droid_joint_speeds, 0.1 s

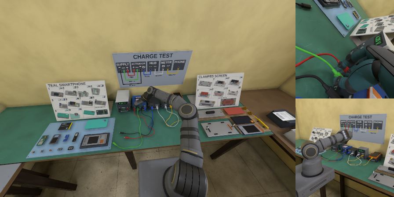R joints -154 -75 -114 66 -24 56 -76, 561 183 47, 3 9 -100, -3 100 9, 5, tips 15 29 104, 23 46 106, 1 46 105. Torso joints 513. Base. Head -6 44. Camera 19 151 689, 72 -7 -69, -10 -99 0

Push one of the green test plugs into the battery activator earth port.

[0.09, 0.06, 0.01, 0.20, 0.00, -0.09, 0.04, 1.00, -0.018, 0.001, 0.000, 0.000, 0.000, 0.000, 0.000, 0.000, 0.000, 0.000, 0.000, 0.000, 0.00, 0.00, 0.00]
